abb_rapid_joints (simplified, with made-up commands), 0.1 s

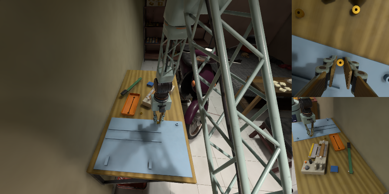R joints -17 39 129 0 12 6, 590 168 37, 0 0 -100, 18 -98 0, 20. Torso joints 145. Camera 63 217 760, 73 6 -68, 9 -100 0
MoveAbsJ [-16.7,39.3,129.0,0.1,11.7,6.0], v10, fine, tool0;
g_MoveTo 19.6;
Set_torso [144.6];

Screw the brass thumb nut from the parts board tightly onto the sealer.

MoveAbsJ [-16.7,39.0,129.1,0.1,12.0,5.8], v20, fine, tool0;
g_MoveTo 0.0;
